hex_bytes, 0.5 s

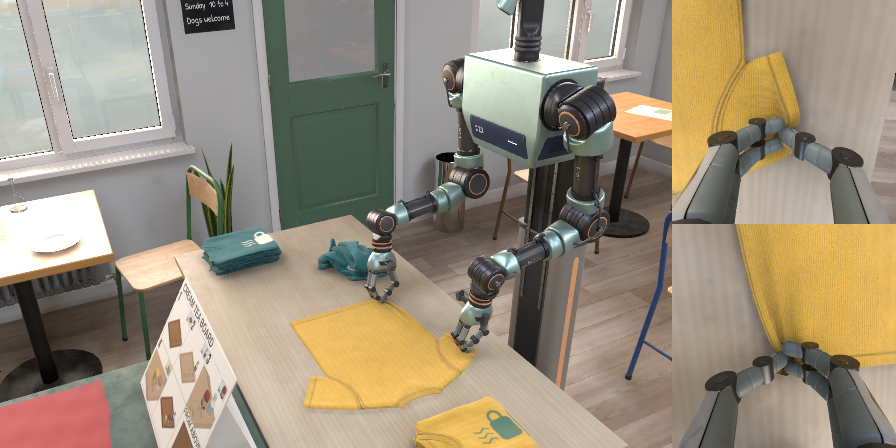R 104 1018 1595, 0 97 -24, -91 -10 -39, 0, tips 0 -5 140, 12 6 143, -12 7 143. L 314 1019 1350, -12 99 10, 90 7 42, 0, tips 0 5 140, 12 -7 143, -12 -8 143. Base. Camera 1035, -2 43 90, 100 4 0

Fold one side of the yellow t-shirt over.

8018407FD7A7804807FFF8008A37B080076C7CA80076D7CC8037C18078468067EEFFF8007BE7E38008327F480083E7F0800800800
